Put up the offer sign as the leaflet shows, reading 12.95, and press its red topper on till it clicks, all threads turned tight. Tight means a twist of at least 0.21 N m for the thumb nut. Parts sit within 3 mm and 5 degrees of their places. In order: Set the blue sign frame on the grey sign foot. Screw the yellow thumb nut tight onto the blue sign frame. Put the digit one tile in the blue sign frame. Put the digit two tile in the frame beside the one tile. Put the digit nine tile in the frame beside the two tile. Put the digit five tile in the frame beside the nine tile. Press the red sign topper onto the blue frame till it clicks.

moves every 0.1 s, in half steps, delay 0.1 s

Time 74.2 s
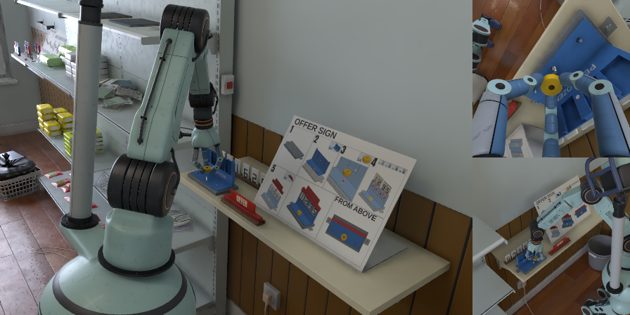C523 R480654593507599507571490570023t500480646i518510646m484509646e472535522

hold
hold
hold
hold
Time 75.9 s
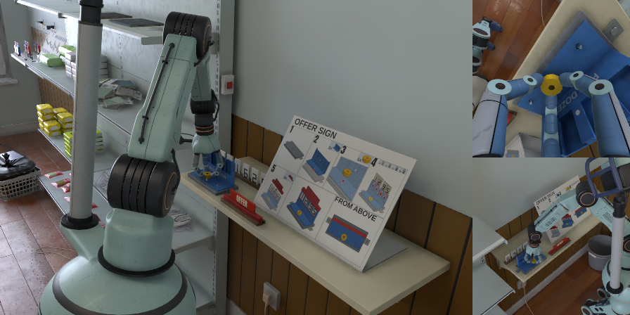C523 R481659594506600505572492569023t500480646i518510646m484509646e473538526

R500504498498518500500t501509496i486492493m511493495
R498502498500528500500
R498502498500532500500
R500502498500528500500
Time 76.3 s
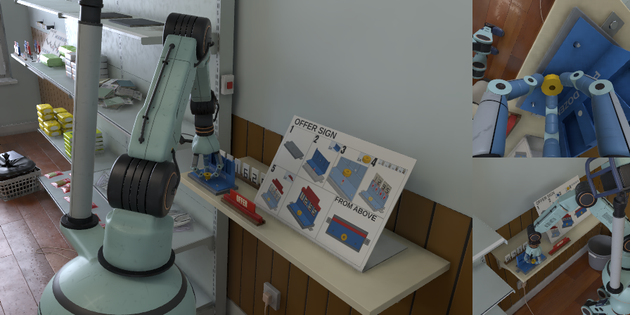C523 R481660594507600504582492557023t500481646i518510646m485510646e473539526

hold
R500502498500504500500
hold
hold
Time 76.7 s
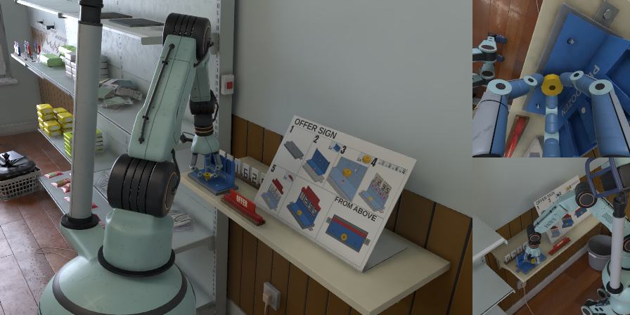C523 R481660594507600503587492549023t500480646i518510646m485510646e473539527

R499504496502496498500t501505498i491496496m506496497
R499504492503492493500t500501500i499500500m501500500
R498504490505490491500t500498500i502501500m498501500
R498504488505488491500t500495500i503501500m496502500
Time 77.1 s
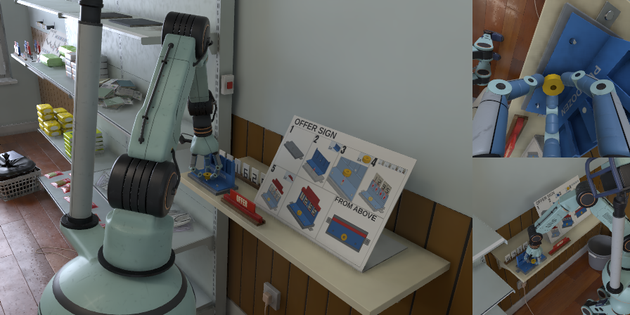C523 R481660593511599506584488553026t500481646i521513647m485510646e472538525

R498504488505488491500t500489500i506503499m489505500
R500502488505490491500t500488501i509504499m487507500
R515502481503494495500i508503499
R528500473i506502499m494503500
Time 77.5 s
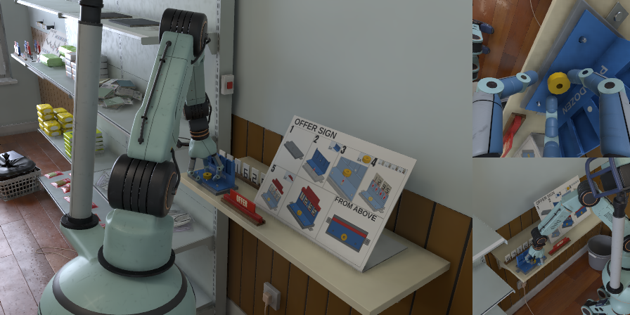C523 R482661590515598511579481558050t500468646i532518647m473516646e472536523

R528498463t500498500
R515500457i496499499
R491500457i492496499
R468500465i491492499
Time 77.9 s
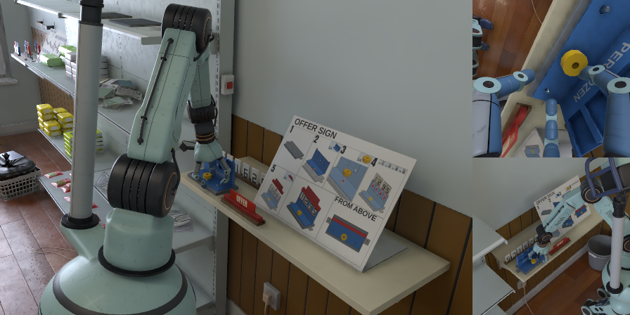C523 R486660582515598511579481558058t500467646i535527647m471517646e473532519

R453500488i492490499
R451502512i497490499
R468504536i502494500
R492502548i506495501
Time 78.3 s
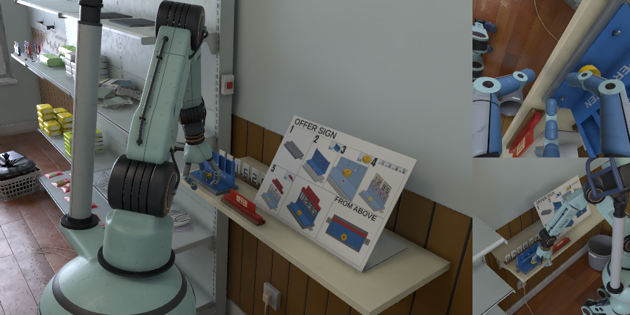C523 R477661583516598511579481558048t500466646i524515644m471517646e470533520

R515500542i505499502
R531500529i505502502
R538500508i504504502
R540502487i502506502
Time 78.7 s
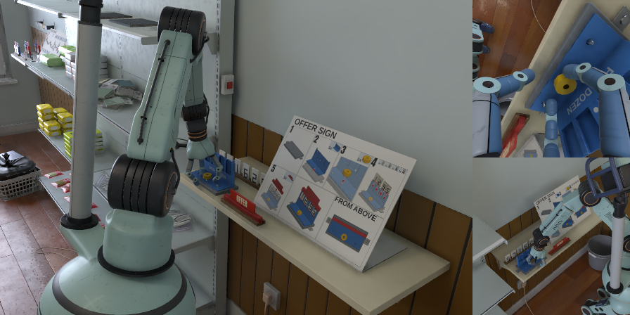C523 R482660590515598511579481559054t500466646i536510646m471517646e472535523

R531502468i496506501
R519502456i490503500
R492502453i485499499
R469500459i482495498
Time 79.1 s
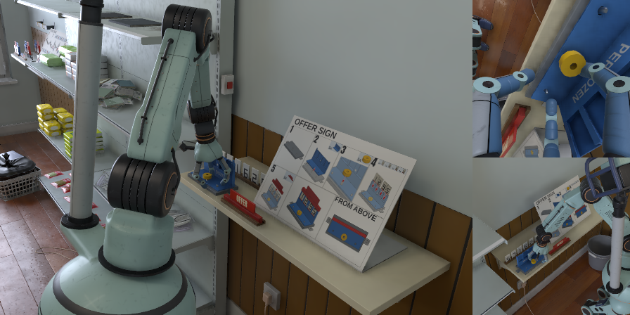C523 R486661583515598511579481558058t500466646i536525648m471517646e473533519

R453500486i486492497
R451500512i493491498
R470502536i499497499
R493502544i504499501
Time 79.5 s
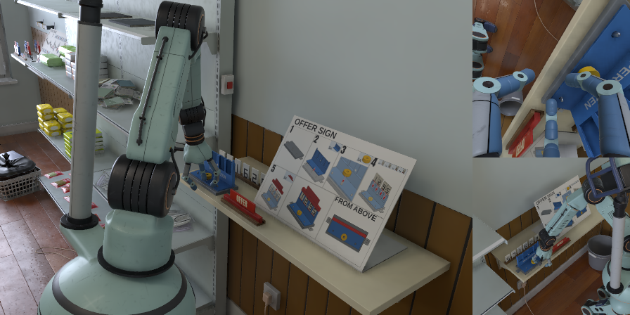C523 R477661584516598511579481558045t500466646i519514644m471517646e470533520

R515502540i510502502
R532502531i512506503
R542502511i511510503
R545502488i508512503
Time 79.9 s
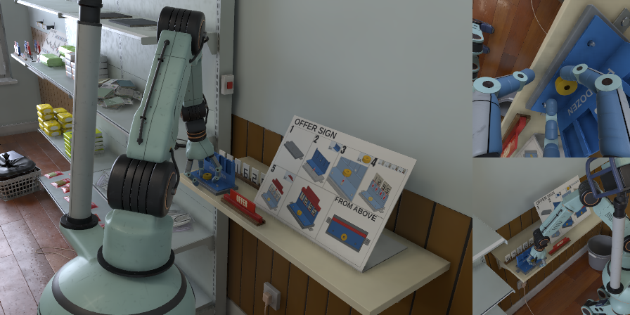C523 R482661590515598511579481559053t500466646i535510646m471517646e472536523

R533500468i500509501
R517500457i494504500
R492500455i488502499
R469500461i485496499
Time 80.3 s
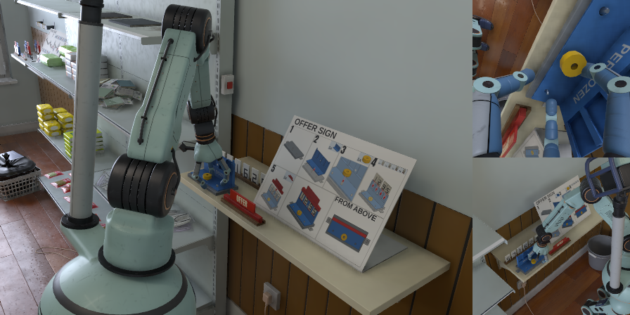C523 R486661583515598511579481558060t500466646i538528648m471517646e473533519

R455500483i486493498
R451502510i492487499
R468504536i500489500
R492504546i505492501
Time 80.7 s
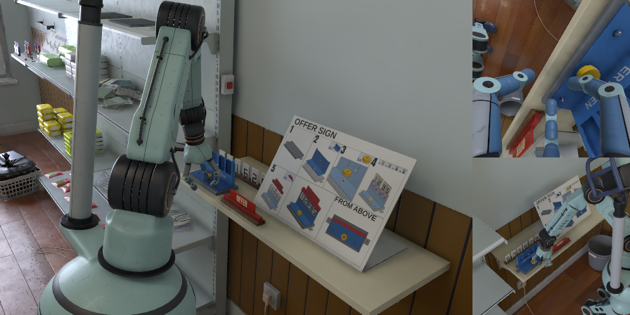C523 R477661583516598511579481558045t500466646i518517644m471517646e470533520

R515504542i509497502
R534502531i510503503
R540502509i510508503
R543502489i507515504
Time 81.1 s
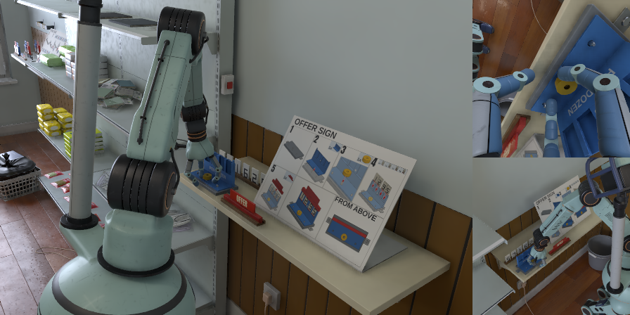C523 R481661589515598511579481559052t500466646i534504645m471517646e472535523

R537502469i499516503
R523502456i490512501
R494502452i486503499
R469500461i487496498
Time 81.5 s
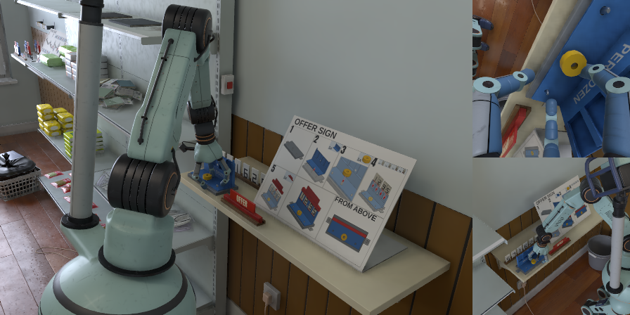C523 R486661582515598511579481558060t500466646i536529648m471517646e473533519

R455500485i487493498
R451502512i493489498
R468504536i500492500
R492504546i506494501
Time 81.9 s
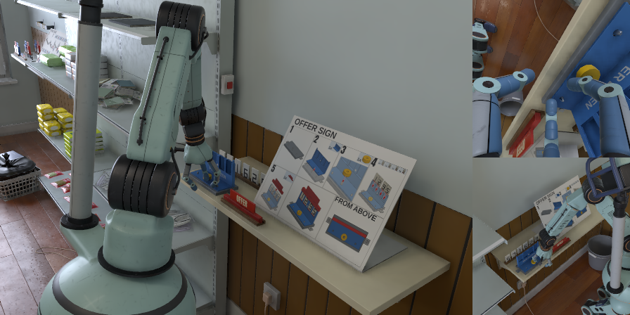C523 R477661583516598511579481558045t500466646i515518643m471517646e470533520

R514504544i511499503
R529504538i517503505
R527504526i518510507
Ri517513506
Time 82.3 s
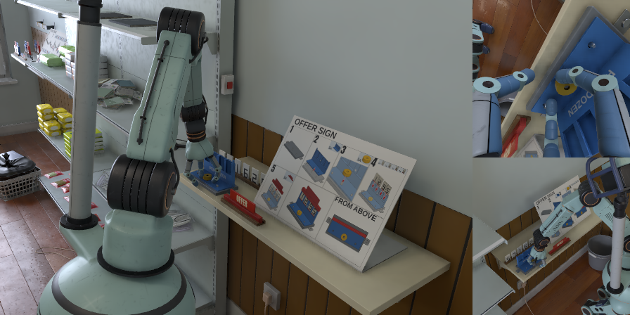C523 R480661591515598511579481559049t500466646i530507645m471517646e471536524

Ri510511503
Ri499506500
Ri494502499
Ri492500499
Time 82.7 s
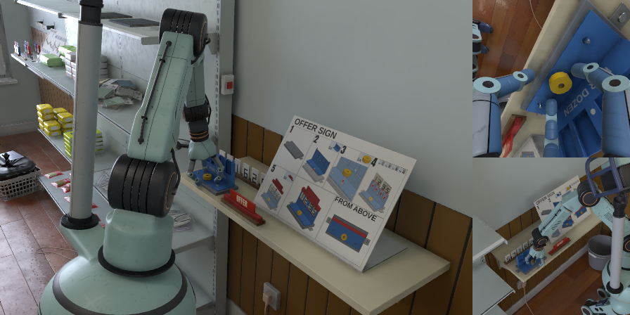C523 R481661591515598511579481558055t500466646i534518647m471517646e471536524

R509500494
R524502484500500498500
R530502471
R524502459i494499499
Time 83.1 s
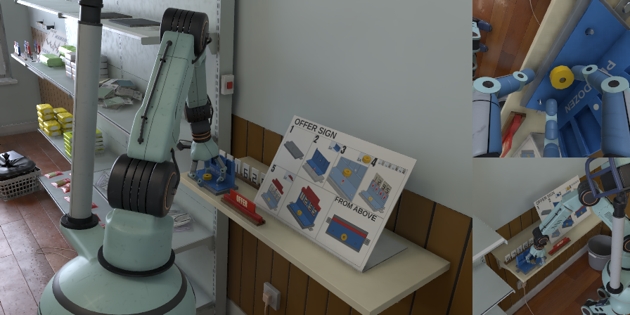C523 R485662588516598511579481558056t500466646i536520648m471517646e473535522

R504502455i492496498
R479500457i491493498
R459500474i493492498
R449500500i498491499
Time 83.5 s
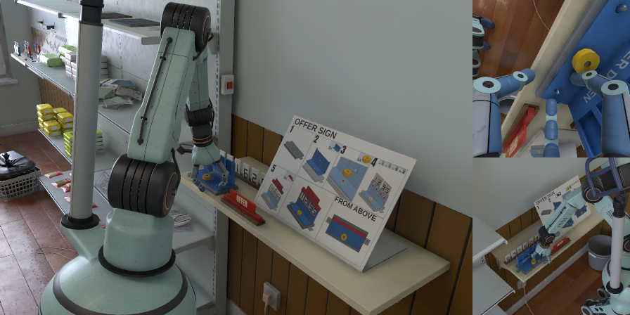C523 R483662580516598511579481558049t500466646i523519645m471517646e472532519

R460502527i502495500
R481502544i504497501
R505502544i504501501
R525500538i505503501
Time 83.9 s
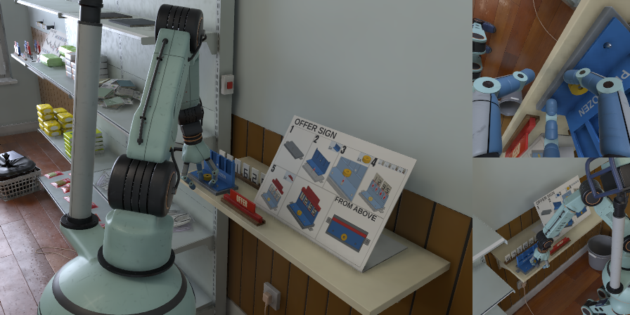C523 R478662587516598510579481558048t500466646i527511645m471517646e470535523

R529498526500494500500i504506501
R521494517500484500500i504507502
R512494508502476500500i501506501
R507496505502472500500i499503500
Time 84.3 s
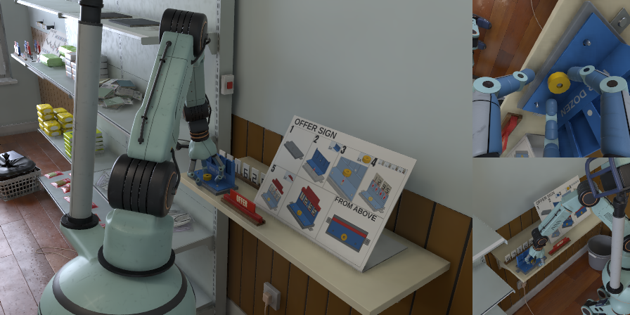C523 R482661592515598512572481566053t500466646i532516647m471517646e472536524

R505500505502478500500i498502500
R503500504500490500500i498500500
hold
hold
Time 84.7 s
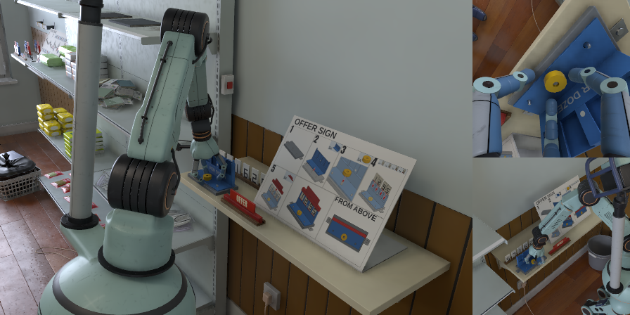C523 R483661592513598514565481573052t500466646i530517647m471517646e472536523

Rt500505500i496497500m504497500
hold
Ri495497500
Rt500505500i495498500m504498500
Ri495498500m504498500
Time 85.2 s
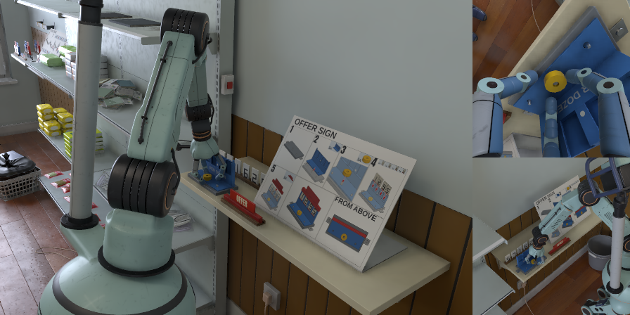C523 R483661592514598514565481573042t500471646i526515647m475514646e472536523

Rt500505500i499500500m504498500
Rt500505500m504498500
Rm504498500
Rt500504500m504498500
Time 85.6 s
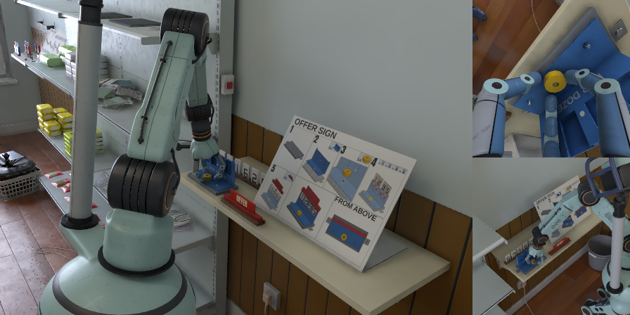C523 R483661592513598514565481573035t500477646i525515647m479512646e472536523

Rt500504500m504498500
Rt500504500m504498500
Rt500505500m504498500
Rt500499500m504497500
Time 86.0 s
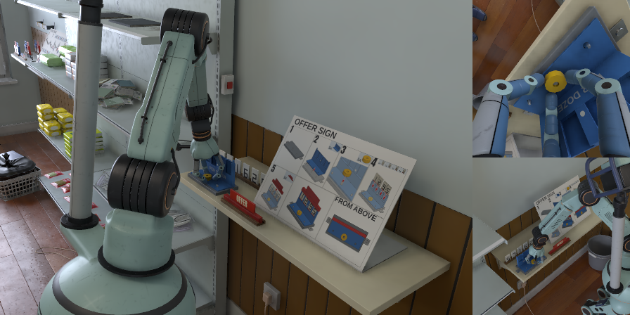C523 R482661592513598514565481573029t500481647i525515647m483510646e472536523

Rt500499500m504497500
Rm504497500
Rm504498500
Rm504498500
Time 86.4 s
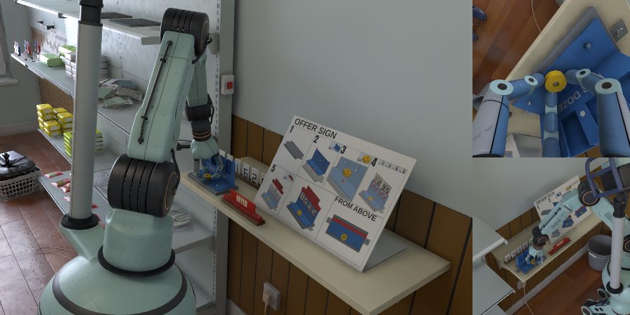C523 R483661592513598514565481573026t500480647i525515647m488507647e472536523

Rm505498500
Rt500506498i492495497m507496496
Rt500517492i478487489m519489486
Rt500520490i474485486m523487482
hold
R498500500500506498500t500519489i474483485m524488482
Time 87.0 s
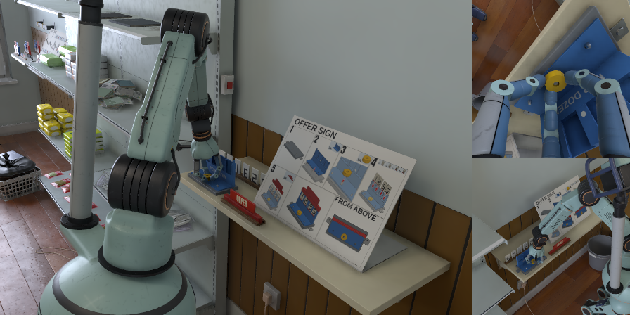C523 R483661592513598514565481573020t500483646i523515646m491504646e472536523

R496500501502520498500t500522487i472481482m526488479
R496498503502530500500t500524486i471477479m529489477
R495498505502532500500t500524486i471474478m529492478
R493498505502532500500i473472478m528495480
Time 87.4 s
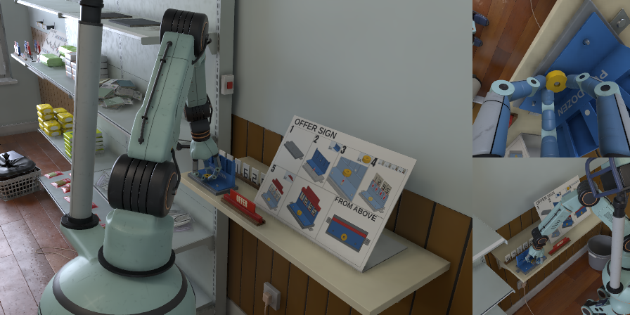C523 R483661592516598511574481564017t500485645i519518646m492498643e472537524

R493498507502534500500t500522487i473471478m529495480
R493496509502534500500
R494496511502532500500i473470478m529496480
R494498513502532500500
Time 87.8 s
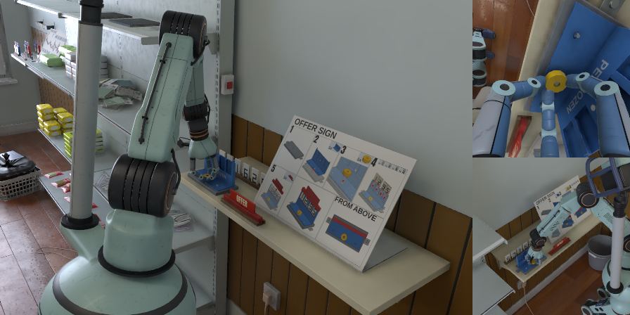C523 R482661592518598507589481541016t500486645i520517646m492499643e470538526

R494498513502534500500i474470478m530497480
R494498515502526498500
Ri474470478m530498480
R496498515504502499500i470478479m528489477
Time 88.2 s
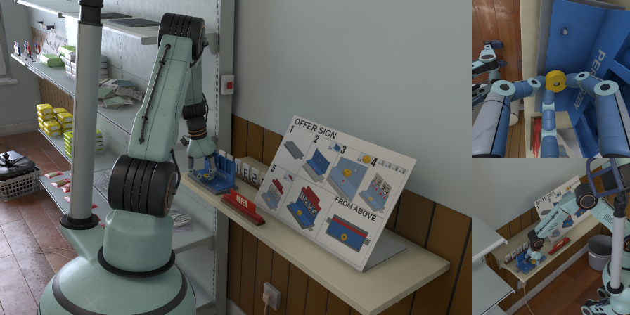C523 R481661592520598502595480522016t500486645i521517646m492499644e470539528

hold
hold
R500502502500500500500
Rt500522486i475473480m529493478
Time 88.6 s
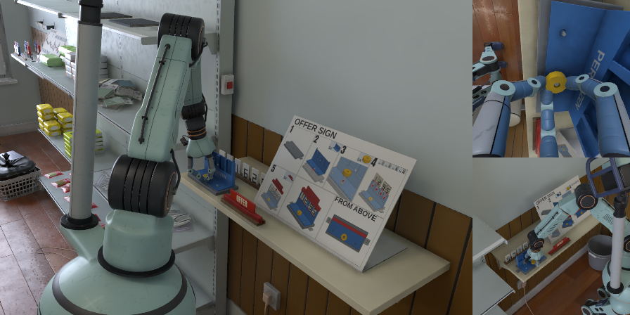C523 R481661592520598503596480522017t500486644i516520645m492496643e470539528

hold
Ri476472480m528494480
R500500500500500500500
Ri476471480m528495480
hold
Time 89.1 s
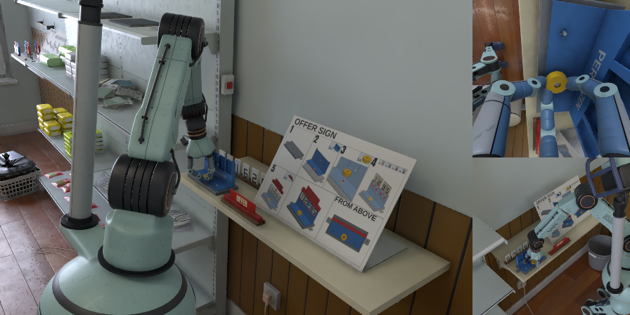C523 R481661592520598502596480522016t500486644i517520645m493496643e470539528

Ri476470479
Rt500516492i481477487m520495487
Rt500505498i494493498m506499497
Rt500499500i501501500m499501500
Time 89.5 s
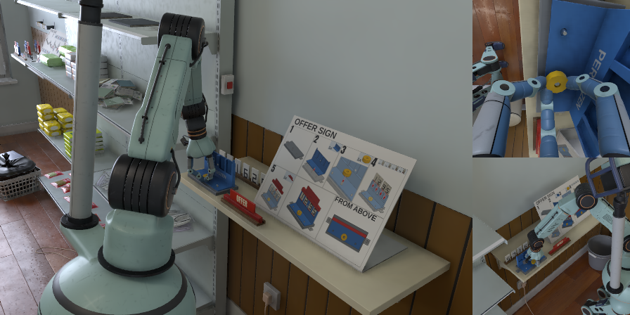C523 R481661592520598502596480522017t500486645i518520646m492497643e470539527

Rt500497500i502502500m497502500
Rt500495500i504502500m495504500
Rt500487501i511502500m483514502
Rt500487501i512499500m481518502
Rt500491501i507496500m487513502
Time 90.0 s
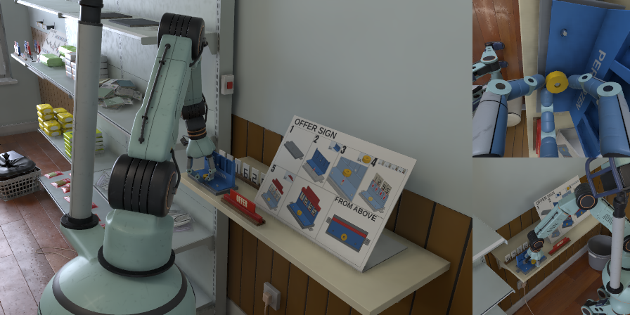C523 R481661592520598502596480522033t500477645i525522646m482505644e470539527

Rt500495501i502497500m495507501
Ri500496500m500502501
Ri497496500
Ri497497501
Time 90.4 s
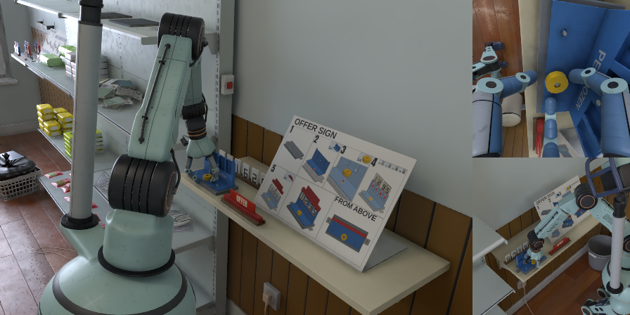C523 R481661592520598502596480522047t500470646i529518646m474515646e470539528

hold
Ri498499500
R500500502500496500500
R501494506502486500500i498499499
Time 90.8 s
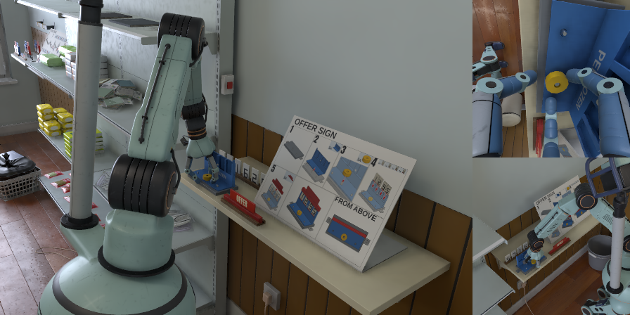C523 R481661592520598502596480522045t500470646i527516647m474515646e470539528

R503490508502474500500
R503494506502468500500
R502498502500466500500
R504500497500466500500
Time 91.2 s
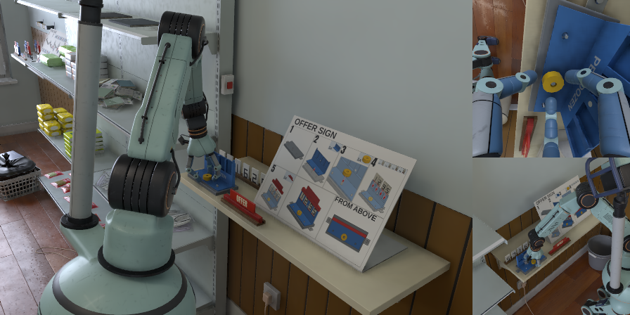C523 R482660593519598507589480540044t500470646i526515646m474515646e470538526

R504500497500466500500
R504500497500468500500
R504500497500468500500
R504502497500468500500
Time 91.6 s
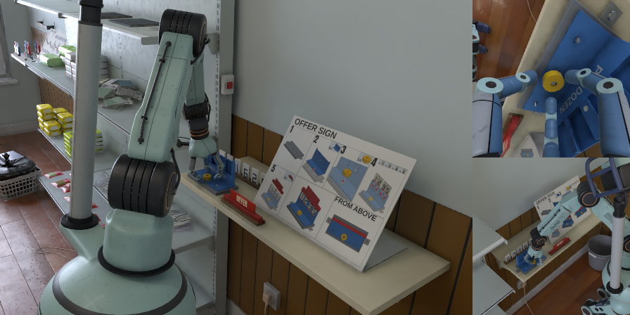C523 R482660593516598512577480561044t500470646i526515646m474515646e471536524

R504504497500470500500
R502504498500482500500
R500502498
Ri500499501
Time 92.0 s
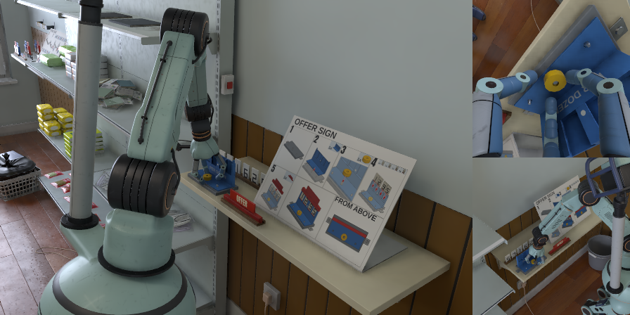C523 R483661592514598514565480573044t500470646i526516646m474515646e472536523

Rt500504500i501500500m504498500
hold
hold
Rt500504500m504498500
hold
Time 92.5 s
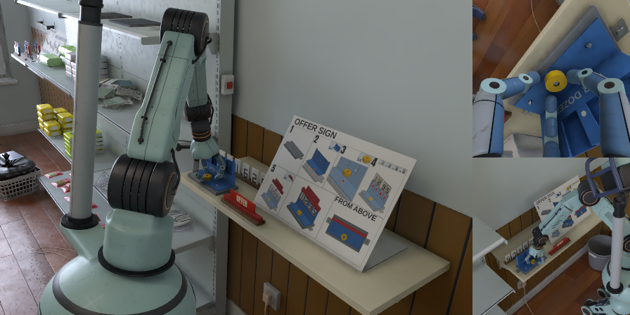C523 R483661592514598514565480573039t500474646i527516646m478513646e472536523

Rt500504500m503498500
Rt500504500m504498500
hold
Rt500504500m504498500
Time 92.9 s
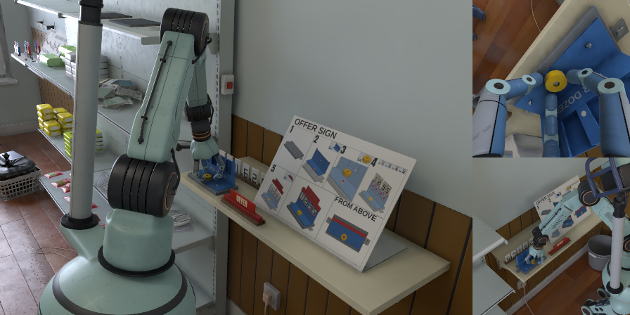C523 R483661592514598514565480573033t500479646i527516646m481511646e472536523

Rt500504500m504498500
hold
Rt500504500m504498500
Rt500499500m504498500
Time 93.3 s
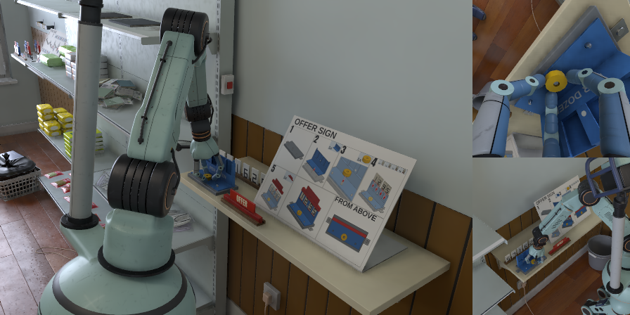C523 R483661592514598514565480573028t500483646i527516646m486508646e472536523

Rm504498500
Rm504498500
Rm504497500
Ri499499500m501499499
Rt500509496i488493496m511493493
Rt500513494i483490493m515491489
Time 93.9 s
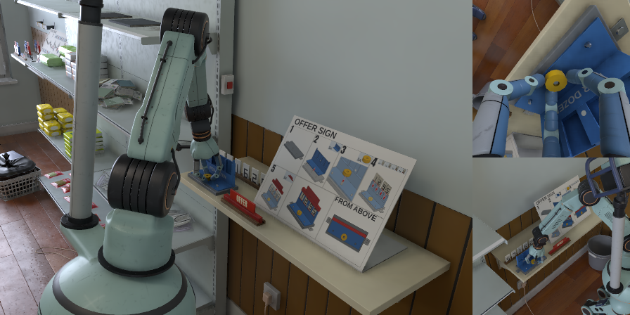C523 R483661592514598514565480573024t500482646i526515646m490506646e472536523

hold
R500500500500502500500t500514493i483489492m517490488
R498500500500514500500t500517492i480486490m520489486
R496500503500528500500t500519490i477484488m523487483
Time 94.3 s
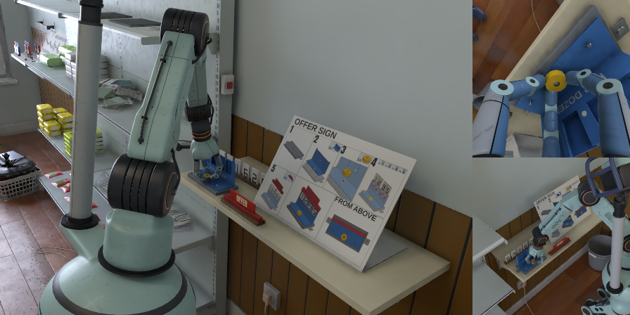C523 R483661592515598513568481570022t500483645i525515646m490505645e472536524

R494500503500532500500t500521488i473483485m526486480
R493498505502532500500t500522487i470483482m528484477
R493498505502534500500t500523486i468483481m528484476
R493498507502534500500
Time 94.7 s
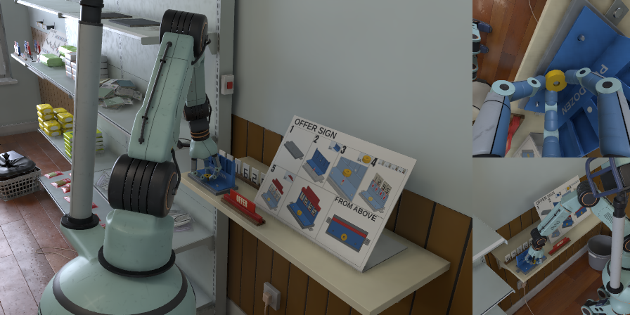C523 R482661592517598509584481551018t500486644i525513646m492503644e471537525

R493498509502534500500i467483480m527487477
R494498511502534500500
R494498513502534500500
R496498515502530500500t500521487m528489478
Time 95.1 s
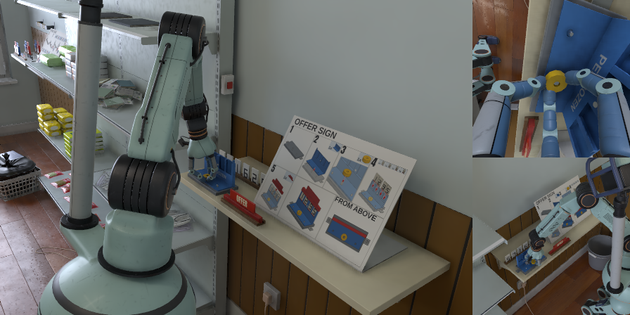C523 R481661592519598505593480532018t500486644i524514645m492502644e470538526

R496498515502518500500
Ri469482481m528487477
hold
hold
R500502502500500500500
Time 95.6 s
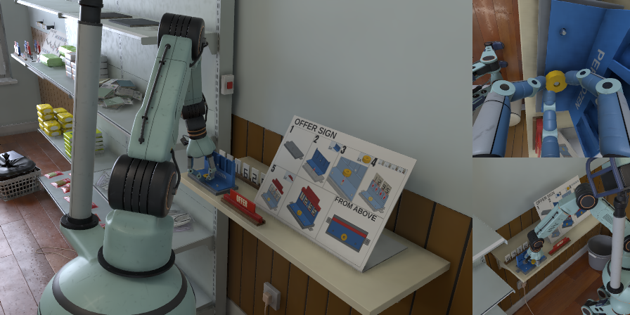C523 R481661592520598502596480522018t500486644i524514645m491501644e470539528

hold
hold
R499500504
R500500500500500500500
hold
